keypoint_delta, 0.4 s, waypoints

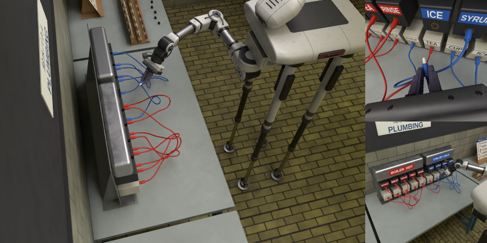R -163 1426 1257, -50 75 -44, -68 -2 73, 12. Base. Camera 1640, 2 82 57, 100 -3 0

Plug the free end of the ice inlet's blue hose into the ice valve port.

R469495441451498562482498552 B500500500
